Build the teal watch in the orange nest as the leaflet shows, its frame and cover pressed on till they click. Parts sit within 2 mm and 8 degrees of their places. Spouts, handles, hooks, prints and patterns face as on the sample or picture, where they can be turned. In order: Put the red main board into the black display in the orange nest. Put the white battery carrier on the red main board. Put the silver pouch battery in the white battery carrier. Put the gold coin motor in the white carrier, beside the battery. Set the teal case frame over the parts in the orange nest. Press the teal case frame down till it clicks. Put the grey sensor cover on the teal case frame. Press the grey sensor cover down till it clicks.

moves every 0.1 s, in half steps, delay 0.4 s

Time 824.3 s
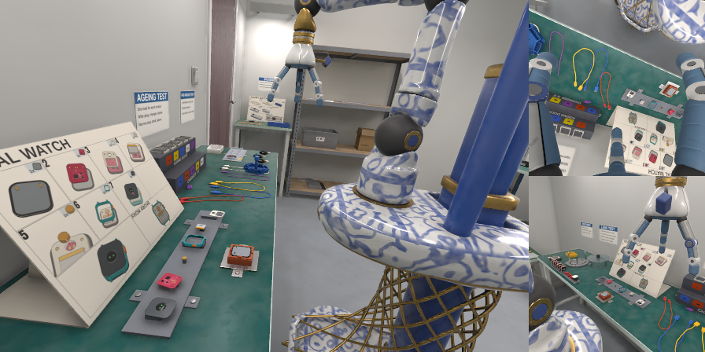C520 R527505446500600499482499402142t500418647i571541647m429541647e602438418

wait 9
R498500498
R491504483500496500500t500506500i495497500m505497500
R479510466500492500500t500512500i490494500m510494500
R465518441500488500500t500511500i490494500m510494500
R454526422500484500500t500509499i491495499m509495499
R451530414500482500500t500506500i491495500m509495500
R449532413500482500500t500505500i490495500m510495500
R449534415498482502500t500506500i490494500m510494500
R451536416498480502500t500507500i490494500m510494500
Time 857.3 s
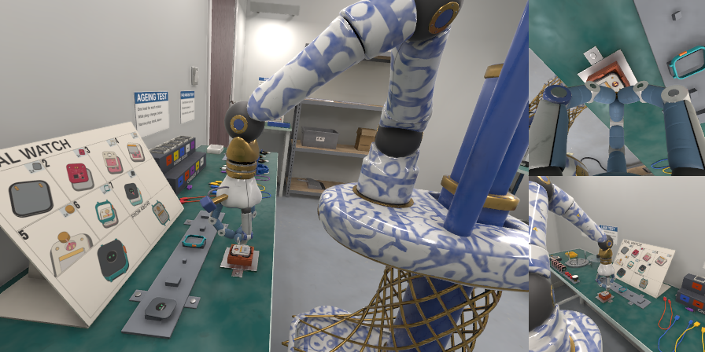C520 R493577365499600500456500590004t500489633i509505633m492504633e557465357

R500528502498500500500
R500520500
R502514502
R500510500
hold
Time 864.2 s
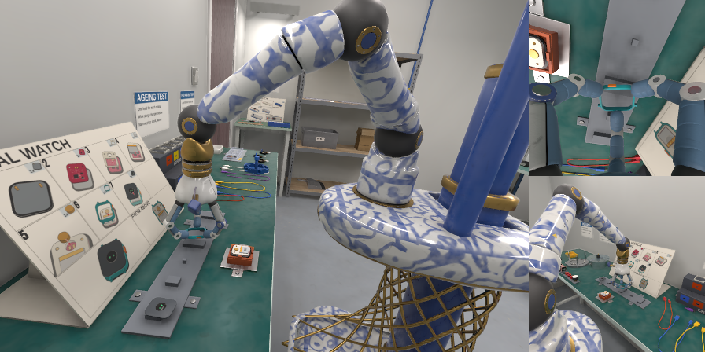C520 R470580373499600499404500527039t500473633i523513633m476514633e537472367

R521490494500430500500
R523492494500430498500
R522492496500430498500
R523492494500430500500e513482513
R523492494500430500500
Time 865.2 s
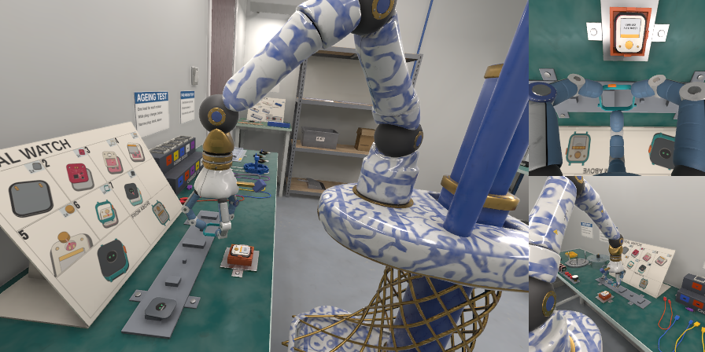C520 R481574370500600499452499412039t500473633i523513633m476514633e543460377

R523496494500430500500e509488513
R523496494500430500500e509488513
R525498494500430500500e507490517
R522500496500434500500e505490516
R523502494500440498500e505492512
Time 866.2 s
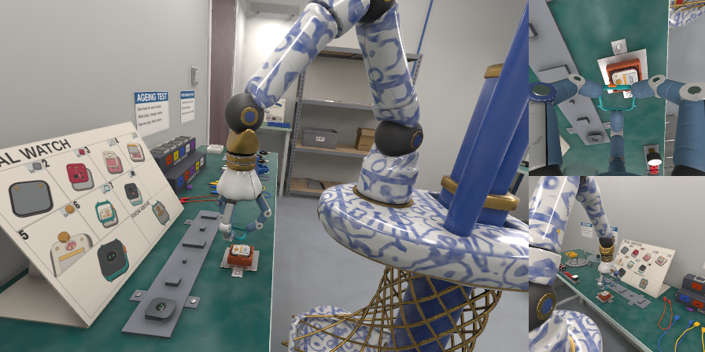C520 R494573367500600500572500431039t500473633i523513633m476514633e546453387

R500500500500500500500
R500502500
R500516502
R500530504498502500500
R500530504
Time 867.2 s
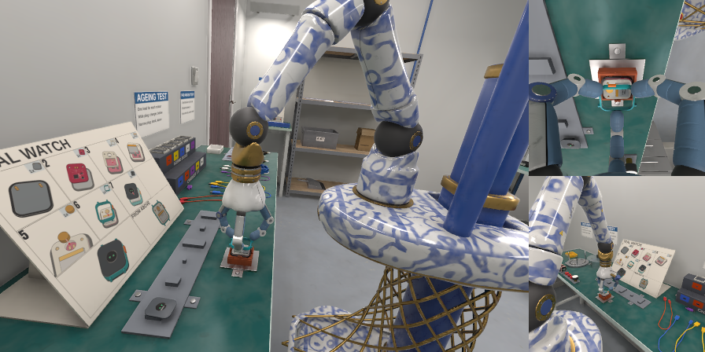C520 R496580367500600499583499444039t500473633i523513633m476514633e543455387

R500504500
hold
hold
Rt500503499i496500498
Rt500501499i498500499m503498498
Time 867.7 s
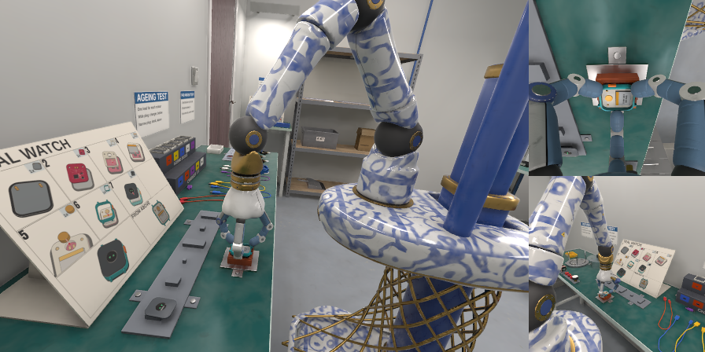C520 R496583367501600499583499444039t500473633i523513633m476514633e541457386

Rt500499500i500500501m501500500
Ri501500500m499500500
Rt500498500i502501500m498501500
Rt500497500i502502500m497502500
Rt500497500i503502500m497502501
Ri503502500m499501500
hold
Rt500499500
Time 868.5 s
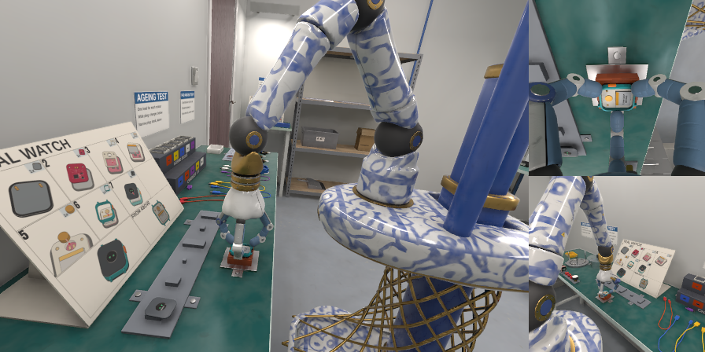C520 R496583367500600499583499444040t500472632i524513633m475514632e541457386

hold
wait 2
R500492500t500504500i496497499m505497500
R500484500500506500500t500510500i491495499m509494500
R500488498502532500500t500500499i498499499m502498499
R500496496502558500500t500503499i495498498m504497498
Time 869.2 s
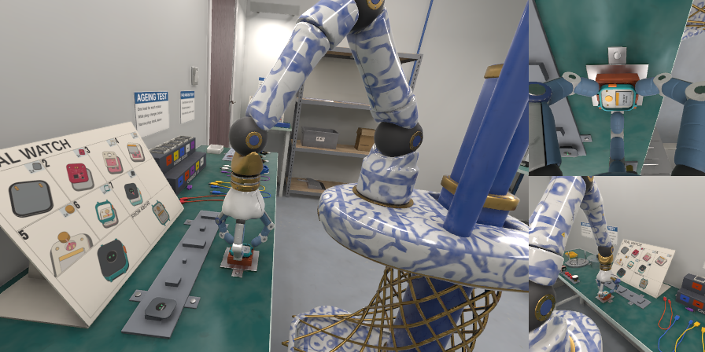C520 R496583367500600499583499444047t500469632i528516633m473516633e541457386

R500502494502564500500t500503500i497498500m503498500
R500506496502556500500t500504501
R500504496502534500500t500504501i497498501
Rt500499500i499500500m501500500
R500500500500502500500t500502498i497498498m504498498
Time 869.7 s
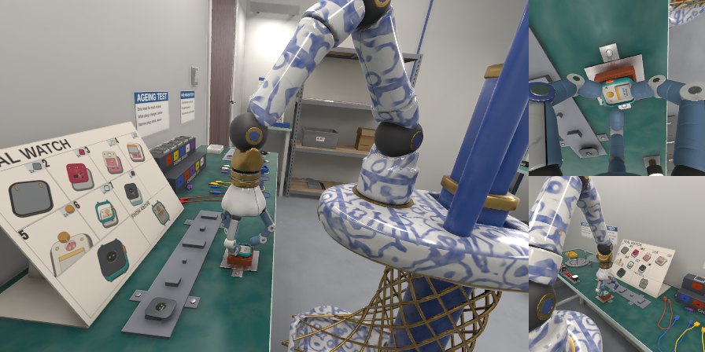C520 R496581366500600499562499422035t500474632i522513632m479512632e543456385

Rt500499500i499500500m501500500
R500502502t500501500i499499500m501499500
R502508500m499501500
R502514500t500499500i502501500m497502500
R500518500t500498501i503502501m496502501
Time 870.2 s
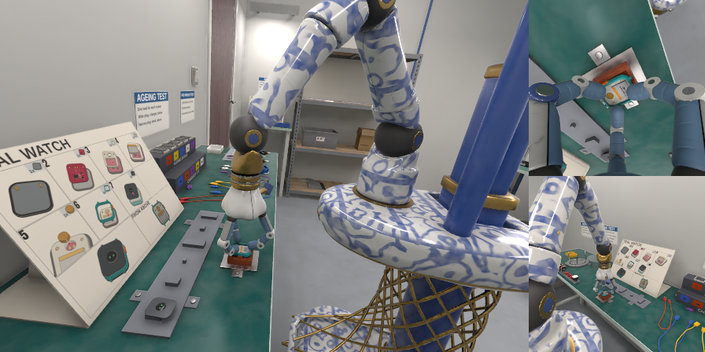C520 R496582365500600500544500410026t500478632i518510631m483510632e544457381

R500524500i504502501m495503501
R502526500t500497502i504502502m495503502
R502528500i505503504m494503504
R502528500t500496505m493503505
R502526500t500495506i506503506m493503506
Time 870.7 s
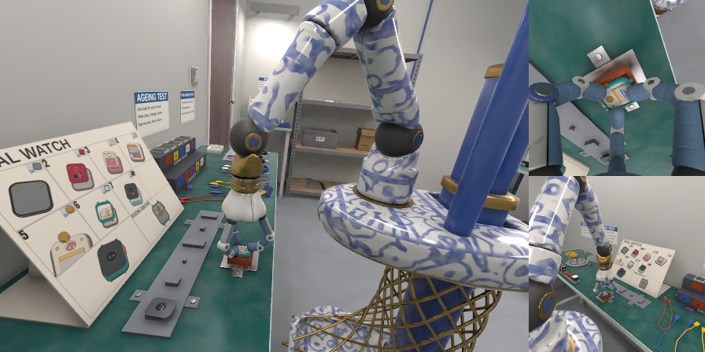C520 R496584366500600500544500410026t500478630i518510630m483510630e543458381

R502514498i507503507m492504507
R502502498t500494507i508503508m491504508
R500494500i508504507m490504507e506496495
R500488500t500494505i507504505
R500492500t500496503
Rt500501499i500500499m501500499
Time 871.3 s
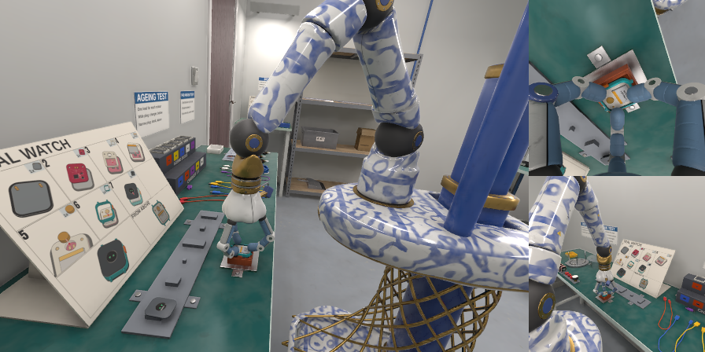C520 R496584366500600500544500410027t500478630i518511629m482511629e543458381

R500498500t500504497i496498497m505498497
Rt500504497m506498497
Rt500502498i497498498
Rt500497499i501501499m499501499
R500492500t500493499i505503499m494503499
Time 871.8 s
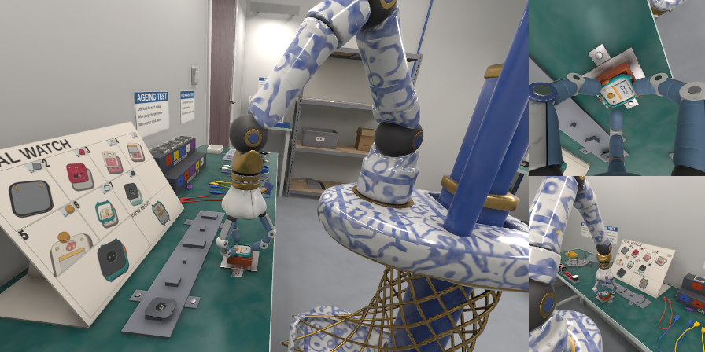C520 R496582365500600500544500410043t500472636i526515636m473514636e544457381

R498484498
R493476491500506500500
R486472481500514500500
R465476457500522500500
R449482434500528500500
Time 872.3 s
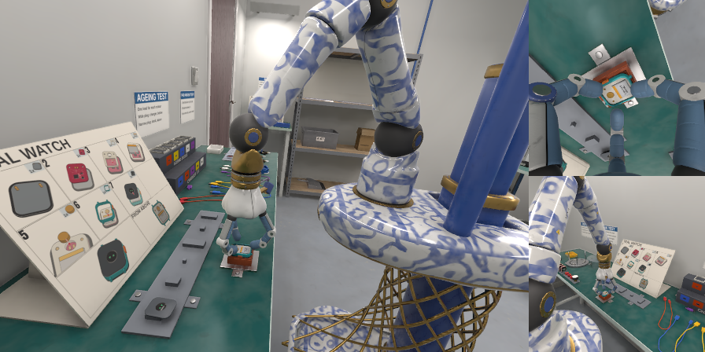C520 R496581365500600500544500410039t500472633i524514633m476514633e545457381

R440490423500532500500
R440496421500532502500
R440500423500534502500
R440504423500534502500
R442510425500532502500
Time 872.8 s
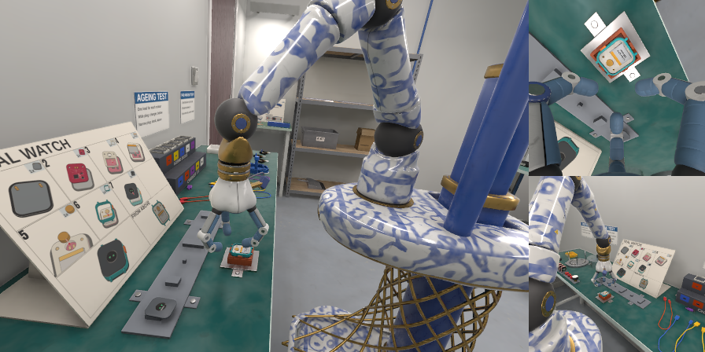C520 R489575356500600500530500405048t500468632i527516633m472516632e545459377

R447514431498530502500
R458518446498524502500
R471520465498516502500
R485512483498508502500
Re503508492
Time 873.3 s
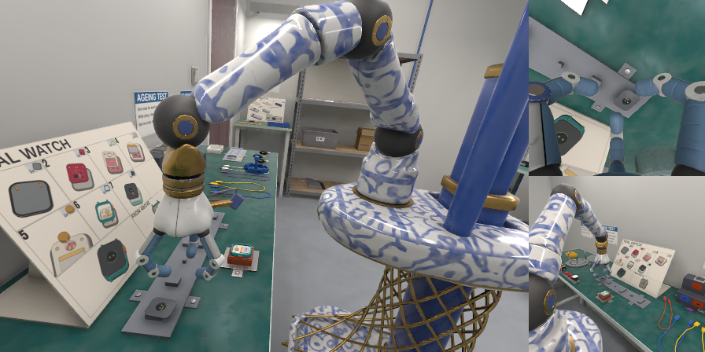C520 R472575335500600501499501400048t500468632i527516633m472516632e537475364

hold
R502500500500500500500
R500498500
hold
R500502500
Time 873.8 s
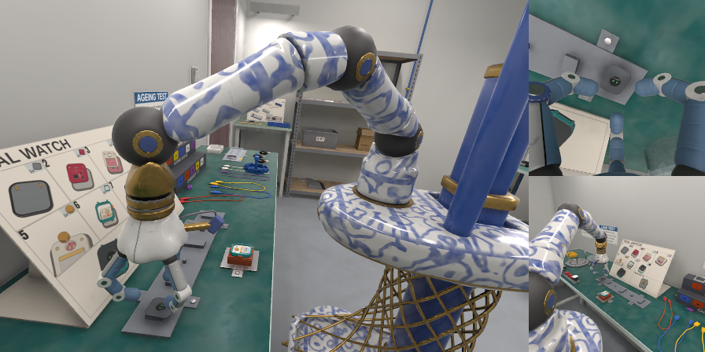C520 R466578327500600500485500401048t500468632i527516633m472516632e533486360

R500516500
R500528500498498502500
R502530500
R502528502
R500522502
R500514500
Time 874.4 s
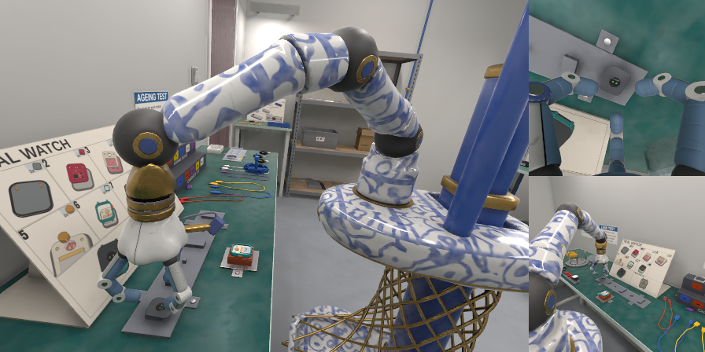C520 R466579327500600500485500401048t500468632i527516633m472516632e533487359

hold
hold
hold
Rt500504500i496498500m504498500
hold
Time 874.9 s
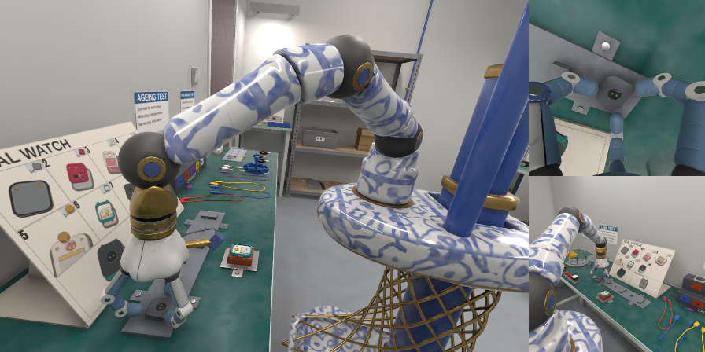C520 R466586326499600499486499401048t500468632i527516633m472516632e532489359

Ri496498500m504498500
Rt500504500i496498500m504498500
Rt500506500i496498500m504498500
Ri496498500m504498500
Rt500501499i497498498m503498498
Rt500503497i495496496m505496496
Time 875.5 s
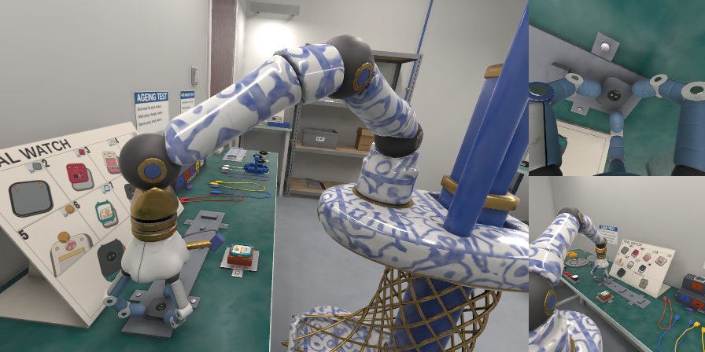C520 R466586326499600499486499401040t500472632i524514633m476514632e532489359

hold
Ri495497497m505497497
hold
hold
hold
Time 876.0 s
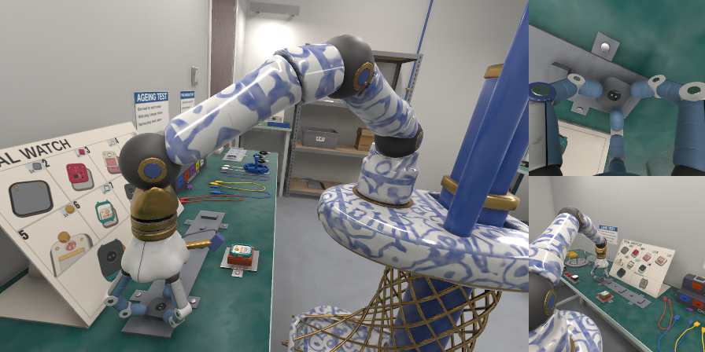C520 R466586326499600499486499401038t500473633i523513633m477513633e532489359

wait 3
R500492500
R500484502
R505474508
R514468519500498500500
R533462541
R549462562502496500500
R556468571
R558474575502496498500
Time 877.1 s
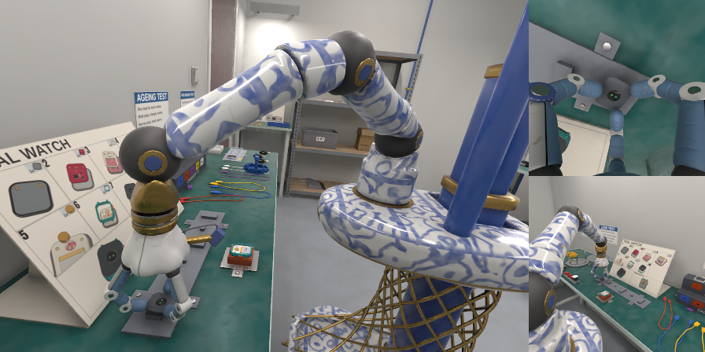C520 R466583327499600499486499401038t500473633i523513633m477513633e533487360

R560478577502496498500
R562482577502496498500e539442535
R558488575502496498500e537452533
R554494571502496498500e531460535
R544502556e520472528
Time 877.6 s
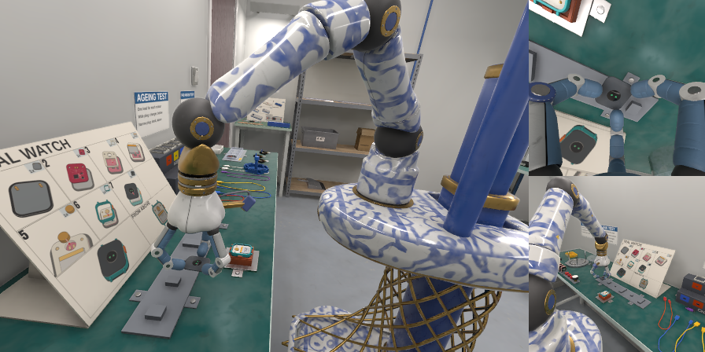C520 R479575343499600499489499401038t500473633i523513633m477513633e542467368

R529506539502498498500e511486515
R514506519
hold
hold
hold
